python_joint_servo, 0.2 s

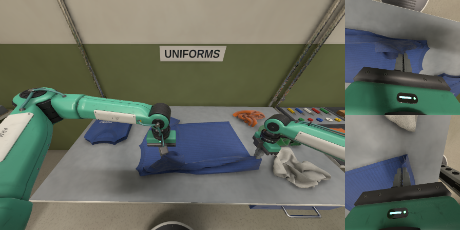R joints 69 77 -81 111 86 -87 -56, 462 -445 885, -14 0 -99, -99 0 14, 3. L joints 94 27 -96 121 -86 84 -86, 424 42 974, -5 1 -100, 0 100 1, 2. Torso joints 635. Base. Head 0 40. Camera 140 -2 1435, 76 0 -64, 0 -100 0
right.servo_j([1.199, 1.337, -1.418, 1.934, 1.495, -1.515, -0.981])
right.gripper.move(0.003)
left.servo_j([1.646, 0.463, -1.681, 2.107, -1.505, 1.472, -1.508])
left.gripper.move(0.002)
torso.move(0.635)
base.move(0.000, 0.000, 0.000)
head.move(0.001, 0.697)

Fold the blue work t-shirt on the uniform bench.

right.servo_j([1.190, 1.409, -1.411, 2.024, 1.462, -1.453, -0.958])
right.gripper.move(0.002)
left.servo_j([1.672, 0.463, -1.667, 2.166, -1.447, 1.475, -1.453])
left.gripper.move(0.000)
